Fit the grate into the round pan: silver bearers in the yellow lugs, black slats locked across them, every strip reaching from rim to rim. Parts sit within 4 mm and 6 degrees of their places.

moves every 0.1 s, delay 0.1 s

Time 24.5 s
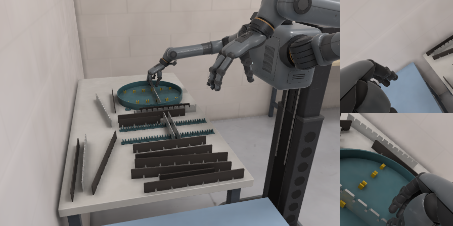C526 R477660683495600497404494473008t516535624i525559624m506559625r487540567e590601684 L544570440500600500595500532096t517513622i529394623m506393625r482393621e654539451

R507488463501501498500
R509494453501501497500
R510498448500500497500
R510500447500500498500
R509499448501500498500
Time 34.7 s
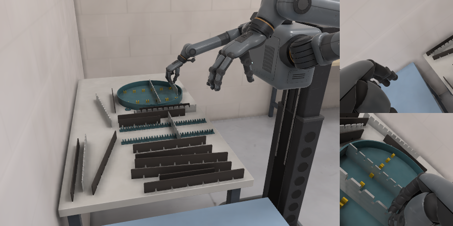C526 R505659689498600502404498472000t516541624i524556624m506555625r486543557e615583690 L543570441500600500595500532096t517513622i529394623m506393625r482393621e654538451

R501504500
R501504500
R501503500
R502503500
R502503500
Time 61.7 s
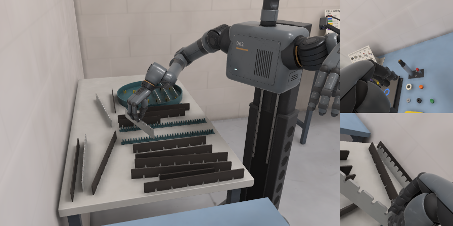C526 R464650545495600498420494440000t517540623i524554625m506554624r486543556e523607644 L592570408500600500568500573096t517513622i529394623m506393625r482393621e684539469

R474500548500505500500
R475500549501505500500
R477501550501505501500
R479501551501505501500e516485514
R481501551500504500500
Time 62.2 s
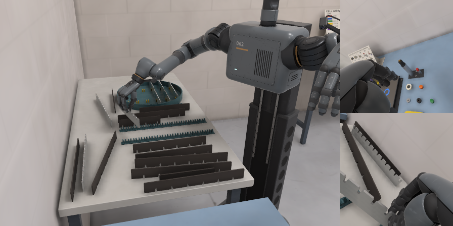C526 R451651569495600498416494447000t517540623i524554625m506554624r486543556e532600655 L592570408500600500568500573096t517513622i529394623m506393625r482393621e684539469

R482500551500504500500t504524489i499484493m500489494
R484500552501505500500
R485500552501505500500
R487501552500505500500
R489501554500505501500
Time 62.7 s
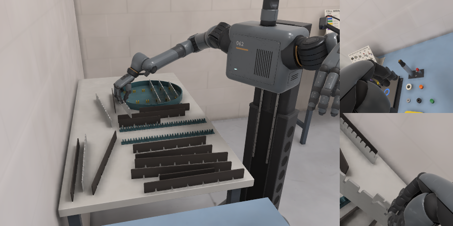C526 R440652600495600498411494454000t517540623i524554625m506554624r486543556e540593660 L592570408500600500568500573096t517513622i529394623m506393625r482393621e684538470

R491500554501505501500
R493500554501504500500
R494500553500504500500e508498503
R496500554500505500500e510506501
R498500554501505500500e508506500
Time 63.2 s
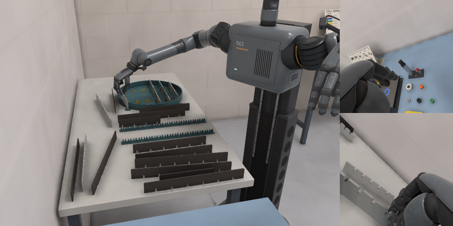C526 R435653630494600498408494462000t517540623i524554625m506554624r486543556e546589663 L592570408500600500568500573096t517513622i529394623m506393625r482393621e684539470

R500501554501504500500e504501501
R501501554500504500500e502499501
R501500554500504500500
R502500552501504500500
R502503548501504500500
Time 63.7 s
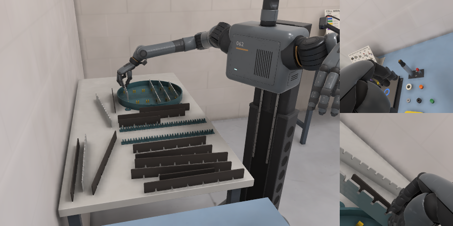C526 R434653660494600498405494470000t517540623i524554625m506554624r486543556e548591663 L592570408500600500568500573096t517513622i529394623m506393625r482393621e684539469

R502508533500503500500
R501512517
R501508505501501500500
hold
R501498499
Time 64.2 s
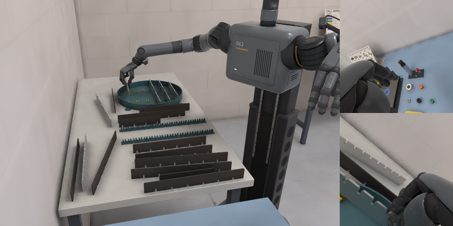C526 R435658675494600499404493474000t517540623i524554625m506554624r486543556e546594662 L592570408500600500568500573096t517513622i529394623m506393625r482393621e684539469

hold
hold
R500499500
R499499498
R498498495499499500500
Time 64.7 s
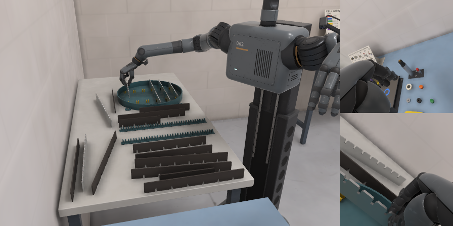C526 R435658675494600499404494474000t517540623i524554625m506554624r486543556e546594662 L592570408500600500568500573096t517513622i529394623m506393625r482393621e684539470

R498497493499499501500
R498497492499499501500
R498498494499500501500
hold
hold
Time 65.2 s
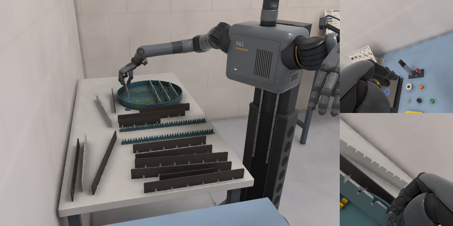C526 R434658672493600498404492473000t517540623i524554625m506554624r486543556e546595661 L592570408500600500568500573096t517513622i529394623m506393625r482393621e684539469

hold
R501500500
R501502500
R501504499
R500504499t503524489
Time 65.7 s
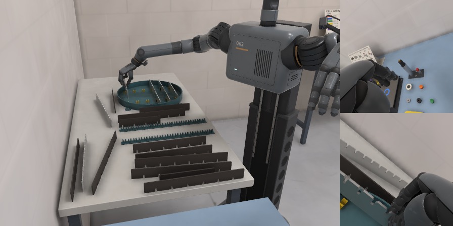C526 R433658672492600497404492474000t517540623i524554625m506554624r486543556e546595661 L592570408500600500568500573096t517513622i529394623m506393625r482393621e684539469

R500503500
R501503500
R501504500
R500503500
R499503499
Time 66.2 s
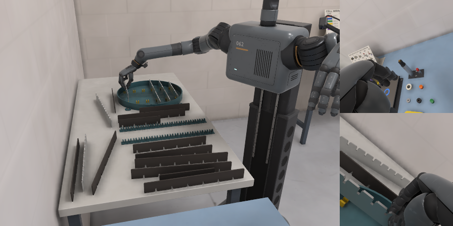C526 R433661672492600497404492474000t517540623i524554625m506554624r486543556e545597660 L592570408500600500568500573096t517513622i529394623m506393625r482393621e684539469

R498503499
R498503499
R499502499
R500503500
R500504500
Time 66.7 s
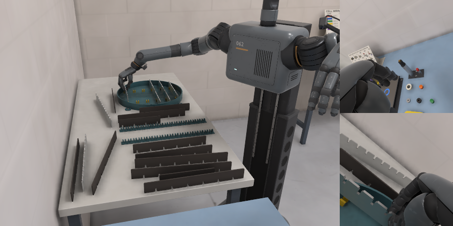C526 R432664672492600497404492474000t517540623i524554625m506554624r486543556e544598660 L592570408500600500568500573096t517513622i529394623m506393625r482393621e684539469

R500504499
R500504499
R500504500
R501504500
R501504500
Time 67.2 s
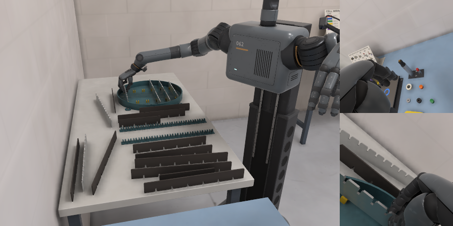C526 R432667672492600498404492474000t517540623i524554625m506554624r486543556e543599659 L592570408500600500568500573096t517513622i529394623m506393625r482393621e684539469

R501503500
R500503499
R500503499
R501502500
hold
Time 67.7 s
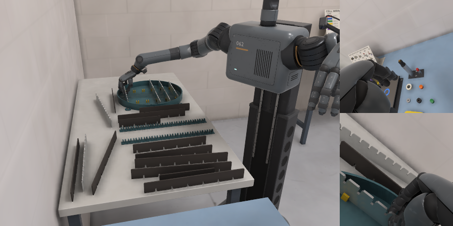C526 R432669672492600497404492474000t517540623i524554625m506554624r486543556e542601658 L592570408500600500568500573096t517513622i529394623m506393625r482393621e684539469

hold
R500501500500499500500
hold
R500499500
hold
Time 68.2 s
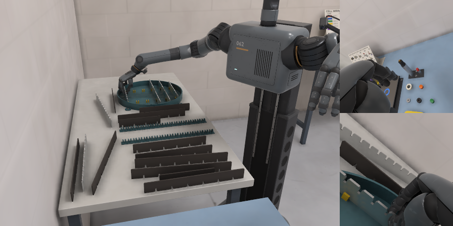C526 R432670672492600498404491473000t517540623i524554625m506554624r486543556e542601658 L592570408500600500568500573096t517513622i529394623m506393625r482393621e684539469

hold
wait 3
Rt503522491m500490495
R500500500t501511496i499492497m500495498
Rt500500499i500501500m500501500
R500500500t500499500
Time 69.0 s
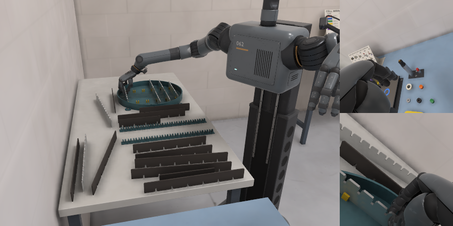C526 R432669672492600498404492473000t517539623i524554625m506554624r486543556e542601658 L592570408500600500568500573096t517513622i529394623m506393625r482393621e684539469

Rt500499500i500502500m500502500
Rt500499500i500502500m500502500
Rt500498500i500503500m500503500
Rt500497500i500503500m500503500
hold
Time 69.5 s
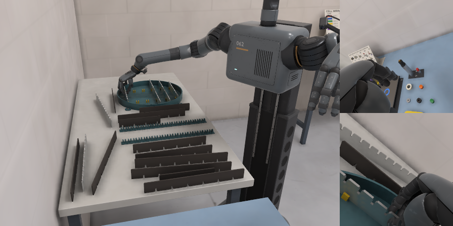C526 R432670672492600498404492473004t516536623i524558625m506557624r486543556e542601658 L592570408500600500568500573096t517513622i529394623m506393625r482393621e684539469

R500498500i500502500r500498504
R500491500m500501500r500499505
R500484500m500501500r500500506
R500479500t500499501r500499506
R499476499
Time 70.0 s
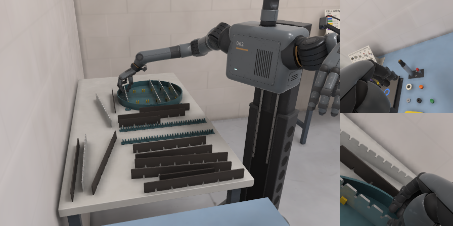C526 R432666672492600498404492473009t516534623i525561625m506560624r487542561e543599659 L592570408500600500568500573096t517513622i529394623m506393625r482393621e684539469

R495476493r500499503
R490479484501498499500
R483489470501496498500r500500501
R478497459500496498500
R476501455500496498500e475495493
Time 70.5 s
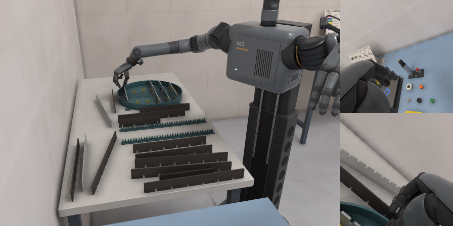C526 R427655662494600498405494469011t516533624i525561625m506560624r487540566e541595660 L593570408500600500568500573096t517513622i529394623m506393625r482393621e684539469

R475501455501495498500e473496490
R476500456501495498500e472500487
R476500455501495498500e471501485
R476501455501494498500e470501482
R477502457501495498500
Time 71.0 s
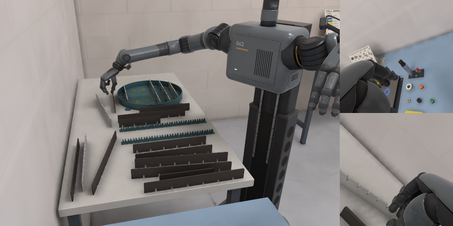C526 R413655637498600500408498461011t516533624i525561625m506560624r487540566e526594654 L592570408500600500568500573096t517513622i529394623m506393625r482393621e684539470

R482507466500496499500
R489513477500497499500
R495515489500499500500
R499514497
R501508500
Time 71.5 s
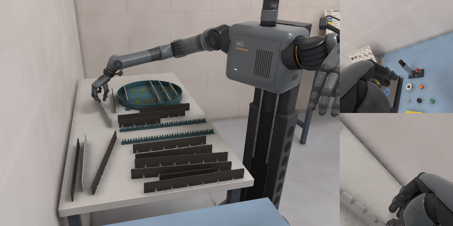C526 R406661624501600501410501456011t516533624i525561625m506560624r487540567e515597644 L592570408500600500568500573096t517513622i529394623m506393625r482393621e684539470

hold
R500500500
hold
R500501500
R501505501
R502509502
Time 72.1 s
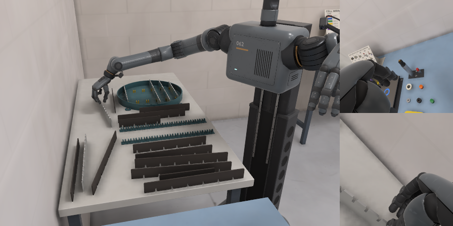C526 R406662624500600501410500456011t516533624i525561625m506560624r487540566e515598644 L592570408500600500568500573096t517513622i529394623m506393625r482393621e684539469

R501510501
R500509500500500501500
R500508500
R501508500
R500508500
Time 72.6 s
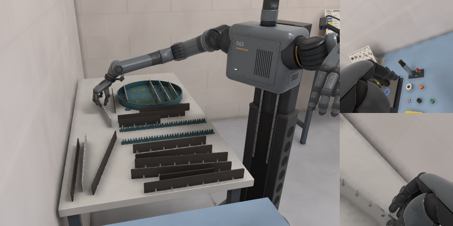C526 R407668625499600501410500456011t516533624i525561625m506560624r487540566e515601643 L592570408500600500568500573096t517513622i529394623m506393625r482393621e684539469

R500507500
R500504500
hold
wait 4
R500499501
hold
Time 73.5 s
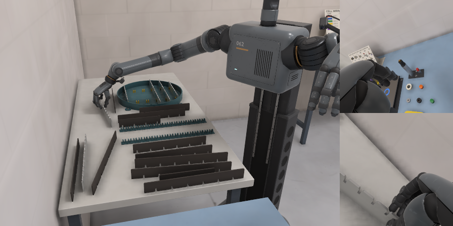C526 R407670625499600501410500456011t516533624i525561625m506560624r487540566e515602642 L592570408500600500568500573096t517513622i529394623m506393625r482393621e684539470

hold
Rt501502500i500499500
Rt501506500i499494500m500496501
Rt500506500
Rt500506500i499493500m500495500
Rt500502499i500498499m500494499
